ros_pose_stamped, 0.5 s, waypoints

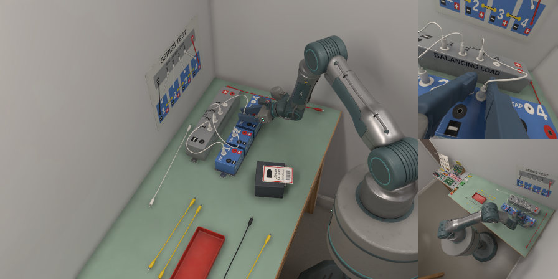R 698 -256 88, 90 13 -42, 14 -99 0, 22. Camera -12 893 1447, 41 -52 -75, -83 -56 -7
pose: {position: {x: 0.6979, y: -0.2560, z: 0.0881}, orientation: {x: -0.841, y: -0.062, z: -0.536, w: 0.037}}
gripper: {position: 0.0225}

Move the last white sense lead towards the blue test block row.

pose: {position: {x: 0.6504, y: -0.2602, z: 0.1242}, orientation: {x: -0.841, y: -0.062, z: -0.536, w: 0.037}}
